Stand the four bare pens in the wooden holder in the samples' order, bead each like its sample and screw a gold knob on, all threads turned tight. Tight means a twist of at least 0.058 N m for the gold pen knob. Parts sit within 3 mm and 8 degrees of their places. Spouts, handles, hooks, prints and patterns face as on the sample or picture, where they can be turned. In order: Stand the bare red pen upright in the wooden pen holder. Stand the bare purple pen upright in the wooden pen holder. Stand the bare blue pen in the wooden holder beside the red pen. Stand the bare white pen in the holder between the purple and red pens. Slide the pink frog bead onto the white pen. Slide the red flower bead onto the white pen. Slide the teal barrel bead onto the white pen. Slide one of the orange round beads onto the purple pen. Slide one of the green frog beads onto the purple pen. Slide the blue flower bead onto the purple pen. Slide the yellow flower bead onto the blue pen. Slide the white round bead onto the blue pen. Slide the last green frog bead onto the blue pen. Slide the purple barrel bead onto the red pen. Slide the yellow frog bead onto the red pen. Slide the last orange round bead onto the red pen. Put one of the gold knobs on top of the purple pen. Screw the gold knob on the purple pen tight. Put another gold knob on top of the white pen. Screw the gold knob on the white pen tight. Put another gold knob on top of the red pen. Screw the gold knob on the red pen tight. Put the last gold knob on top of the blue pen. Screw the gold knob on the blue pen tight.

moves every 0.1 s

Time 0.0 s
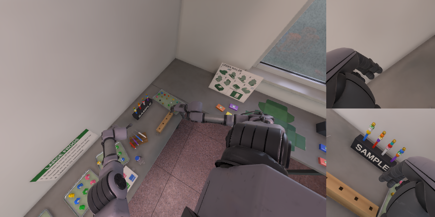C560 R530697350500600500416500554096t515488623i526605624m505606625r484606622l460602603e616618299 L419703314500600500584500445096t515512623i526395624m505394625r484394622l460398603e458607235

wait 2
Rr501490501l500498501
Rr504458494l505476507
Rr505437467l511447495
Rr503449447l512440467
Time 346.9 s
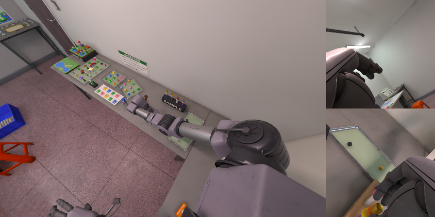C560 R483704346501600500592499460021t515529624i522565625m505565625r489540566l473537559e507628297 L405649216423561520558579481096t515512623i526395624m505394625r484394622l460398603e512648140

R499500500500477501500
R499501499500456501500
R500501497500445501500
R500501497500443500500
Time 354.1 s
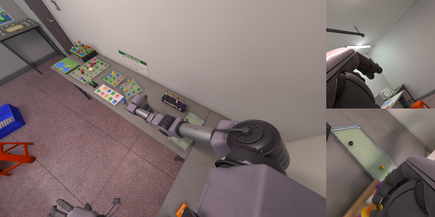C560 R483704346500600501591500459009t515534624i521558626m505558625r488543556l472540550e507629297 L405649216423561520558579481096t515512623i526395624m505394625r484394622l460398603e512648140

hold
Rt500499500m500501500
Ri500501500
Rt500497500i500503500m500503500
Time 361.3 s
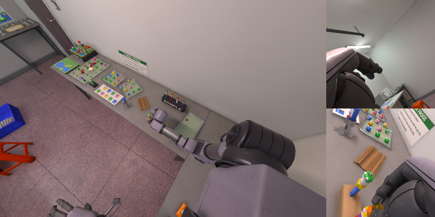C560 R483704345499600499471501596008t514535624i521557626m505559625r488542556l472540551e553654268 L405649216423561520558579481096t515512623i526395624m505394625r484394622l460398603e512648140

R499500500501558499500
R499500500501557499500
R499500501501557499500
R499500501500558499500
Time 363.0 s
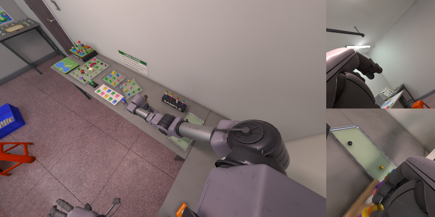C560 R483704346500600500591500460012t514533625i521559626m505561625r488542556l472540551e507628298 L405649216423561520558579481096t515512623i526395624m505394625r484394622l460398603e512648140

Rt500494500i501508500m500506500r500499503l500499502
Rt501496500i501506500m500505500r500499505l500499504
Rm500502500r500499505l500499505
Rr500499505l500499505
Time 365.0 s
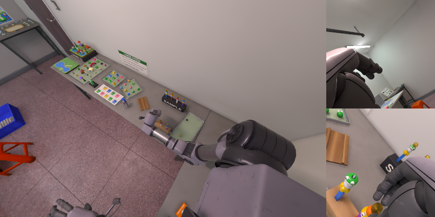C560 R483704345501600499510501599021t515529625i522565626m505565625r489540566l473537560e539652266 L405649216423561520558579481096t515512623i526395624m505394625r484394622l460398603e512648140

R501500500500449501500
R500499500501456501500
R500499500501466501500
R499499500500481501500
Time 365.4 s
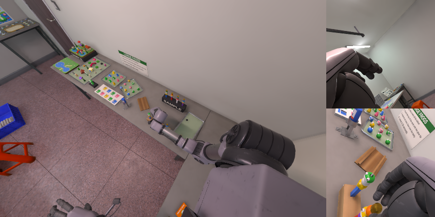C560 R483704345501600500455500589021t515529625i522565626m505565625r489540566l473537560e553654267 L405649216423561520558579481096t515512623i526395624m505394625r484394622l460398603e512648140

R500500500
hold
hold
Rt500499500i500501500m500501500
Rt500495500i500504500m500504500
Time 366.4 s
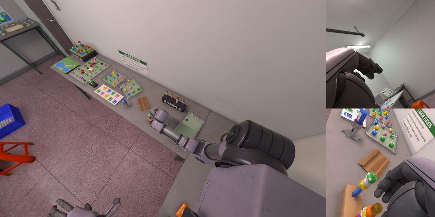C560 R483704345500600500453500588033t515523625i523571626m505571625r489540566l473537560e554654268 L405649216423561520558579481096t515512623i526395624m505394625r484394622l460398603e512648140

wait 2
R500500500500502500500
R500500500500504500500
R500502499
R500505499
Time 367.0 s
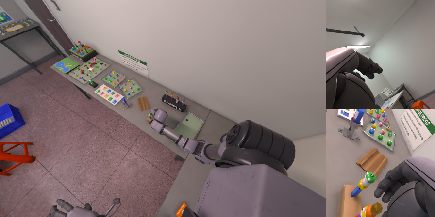C560 R483704345500600500456500590033t515523625i523571626m505571625r489540566l473537560e553654268 L405649216423561520558579481096t515512623i526395624m505394625r484394622l460398603e512648140

R500510500
R500513500
R500514500
R500514500
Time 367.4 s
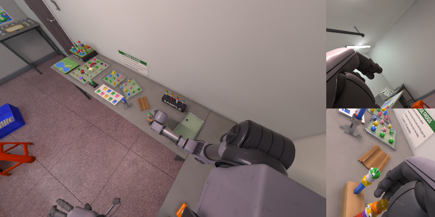C560 R483709345501600500456500590033t515523625i523571626m505571625r489540566l473537560e553654268 L405649216423561520558579481096t515512623i526395624m505394625r484394622l460398603e512648140

R500512500
R499507500
R500503500
hold
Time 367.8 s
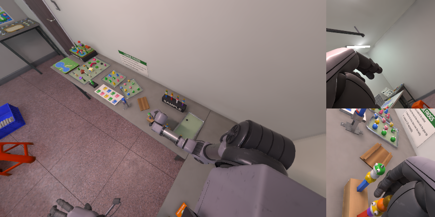C560 R483713345500600500456500590033t515523625i523571626m505571625r489540566l473537560e552654268 L405649216423561520558579481096t515512623i526395624m505394625r484394622l460398603e512648140

hold
Rt500504500i500497500m500498500
Rt500507500i499494500m500495500
Rt500507500i499494500
Rt500506500i499493500m500495500
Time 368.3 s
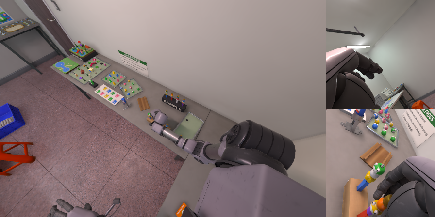C560 R483713345500600500456500590022t515529625i522566626m505567625r489540566l473537560e553654268 L405649216423561520558579481096t515512623i526395624m505394625r484394622l460398603e512648140

Rt500505500i499493500m500495500
Rt500500499i500498499m500495500
Rt500500499m500495500
Rt501506499i500495499m500499500
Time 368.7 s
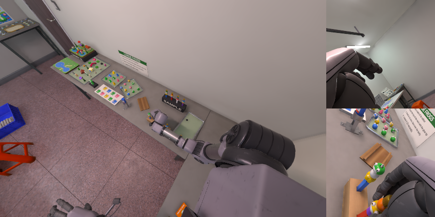C560 R483713345500600500456500590019t515529625i522563625m505562626r489540566l473537560e553654268 L405649216423561520558579481096t515512623i526395624m505394625r484394622l460398603e512648140

Rt501511498i499493499m500499499r500500499l500500499
Rt501513497i499492499m500498498r500500497l500500497
R500500500500501500500m500497498
R500500501500506500500r500500497l500500497
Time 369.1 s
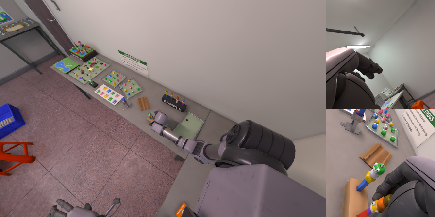C560 R483713345500600500456500590017t514531625i522562626m505563625r489540563l473538557e553654268 L405649216423561520558579481096t515512623i526395624m505394625r484394622l460398603e512648140

R499500502500509500500t501508498i500494498m500497499
R499500501500507500500t500503500i500498500m500499500r500500501l500500501
R500500500500503500500t500499500i500501500m500501500
hold
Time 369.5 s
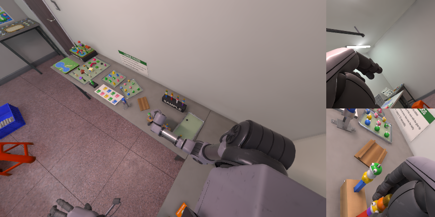C560 R483713345500600500465500594018t514530625i522563627m505564626r489540563l473537557e551654267 L405649216423561520558579481096t515512623i526395624m505394625r484394622l460398603e512648140

Rt500499500i500501500m500501500
Ri500501500m500501500
Rt501497500i500503500m500503500
Rt501494500i501507499m500506500r500500501l500500501
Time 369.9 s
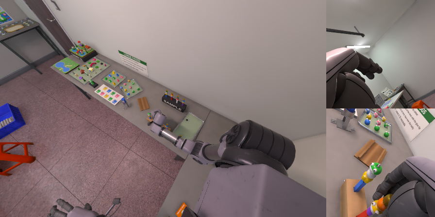C560 R483713345500600500465500594022t514528625i522565627m505565625r489540563l473538557e551654267 L405649216423561520558579481096t515512623i526395624m505394625r484394622l460398603e512648140

Ri501508499m500507500r500500502
Rt500496499i500505499m500504500l500500501
Rm500501500l500500501
Ri500499500r500500501
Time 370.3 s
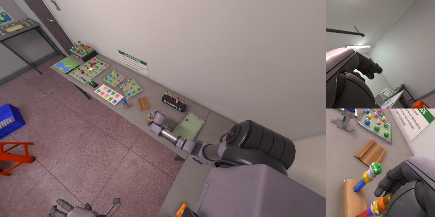C560 R483713345500600500465500594034t515523624i523572625m505571625r489540565l473538559e551654267 L405649216423561520558579481096t515512623i526395624m505394625r484394622l460398603e512648140

Rl500500501
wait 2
R500496500
R500491500
R500485500
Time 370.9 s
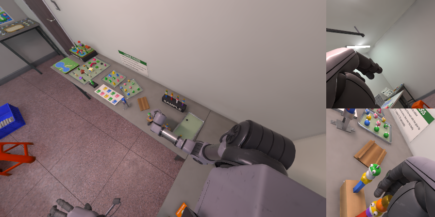C560 R483711345500600500465500594033t515523624i523571626m505571625r489540566l473538560e551654267 L405649216423561520558579481096t515512623i526395624m505394625r484394622l460398603e512648140

R500482500
R500483501
R500488500
R500493500
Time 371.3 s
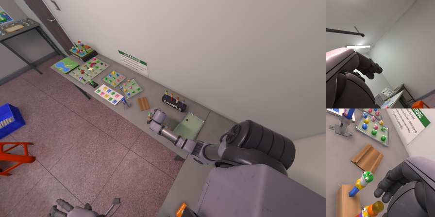C560 R483704345500600500465500594033t515523624i523571626m505571625r489540566l473538560e551654267 L405649216423561520558579481096t515512623i526395624m505394625r484394622l460398603e512648140

hold
hold
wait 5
R500501501500499500500
R500503501
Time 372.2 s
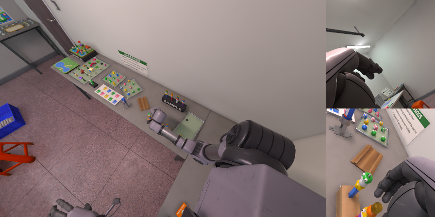C560 R483704345500600500464500593033t515523624i523571626m505571625r489540566l473538560e551654267 L405649216423561520558579481096t515512623i526395624m505394625r484394622l460398603e512648140

R500505501
R500509500
R500513500
R500515500
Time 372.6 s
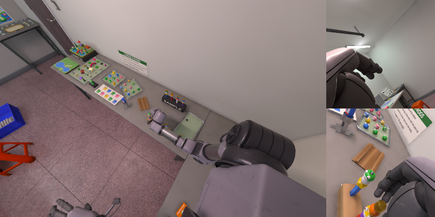C560 R483708346500600500464500593033t515523624i523571626m505571625r489540566l473538560e551654268 L405649216423561520558579481096t515512623i526395624m505394625r484394622l460398603e512648140

R500515500
R500512499
R500508500
hold
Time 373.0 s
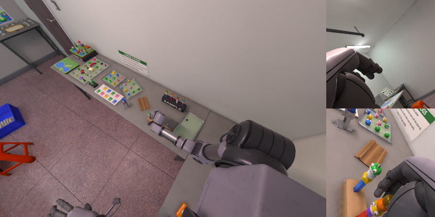C560 R483713345500600500464500593033t515523624i523571626m505571625r489540566l473538560e551654268 L405649216423561520558579481096t515512623i526395624m505394625r484394622l460398603e512648140

hold
R500500500
Rt500502501i500495500m500496500
Rt500504501i499494500m500495500
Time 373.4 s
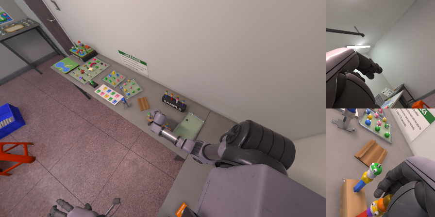C560 R483713346500600500464500593030t515523625i522568626m505569625r489540566l473538560e551654268 L405649216423561520558579481096t515512623i526395624m505394625r484394622l460398603e512648140

Rt500505500i499494500m500495500
Rt500506500i499494500m500495500
Rt500506500i499494500m500495500
Rt500505500i499493500m500495500
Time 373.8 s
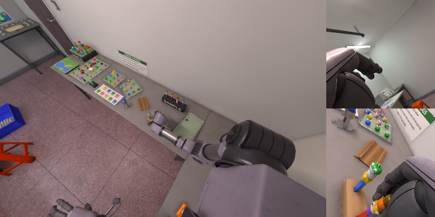C560 R483713346500600500464500593019t514529625i522562626m505563626r489540566l473538560e551654268 L405649216423561520558579481096t515512623i526395624m505394625r484394622l460398603e512648140

Rt501500500i500498500m500494500
Rt501505499i500496499m500499499
Rt501510497i500495498m500498498r500500499l500500499
Rt501515496i499493498m500497498r500500497l500500497
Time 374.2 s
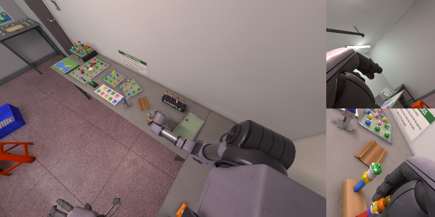C560 R483713346500600500464500593017t515529625i522561626m505562625r489540565l473538559e551654268 L405649216423561520558579481096t515512623i526395624m505394625r484394622l460398603e512648140

R500500500500502500500t501515496i499493497m500495498
R500500500500507500500i499492497r500500497l500500497
R500500499500508500500t501506499i500496499m500497499r500500499l500501500
Rt501500500i500500501m500499500r500500502l500500502
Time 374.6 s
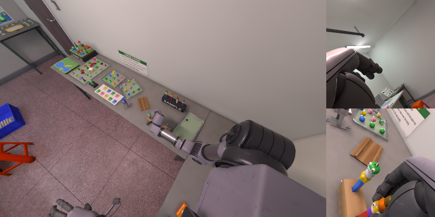C560 R483713345500600500472500596017t514530625i522561626m505562625r489540562l473538556e549654267 L405649216423561520558579481096t515512623i526395624m505394625r484394622l460398603e512648140

Rt501499500i500501500m500501500
Rt500499500i500501500
R500500500t500499500m500501500
Ri500501500m500502500
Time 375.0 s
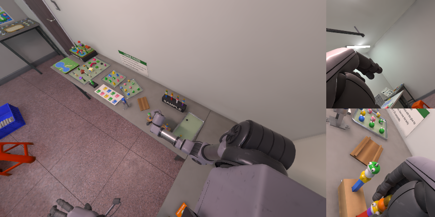C560 R483713345500600500472500596020t514528625i522563626m505563626r489540565l473538558e549654267 L405649216423561520558579481096t515512623i526395624m505394625r484394622l460398603e512648140

Rt500495500i500505500m500505500
Rt500493499i501510499m500508499
Rt500495500i501508499m500506500r500500501l500500501
Rt501499500
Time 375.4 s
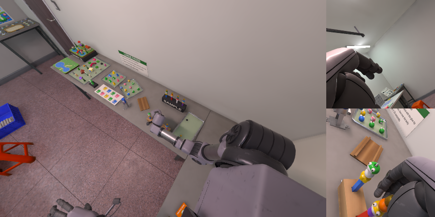C560 R483713345500600500472500596034t514522624i523571625m505571625r489540565l473538559e549654267 L405649216423561520558579481096t515512623i526395624m505394625r484394622l460398603e512648140

Ri500501500
hold
Ri500499500
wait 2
R500496500
R500491500
R500485500
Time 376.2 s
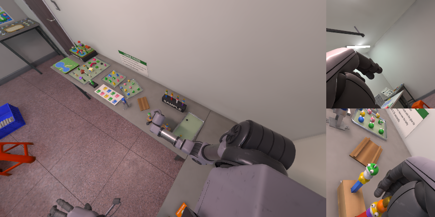C560 R483711345500600500472500596033t515523625i523571625m505571625r489540566l473538559e549654267 L405649216423561520558579481096t515512623i526395624m505394625r484394622l460398603e512648140

R500481500
R500483500
R500487500
R500494500500500500500
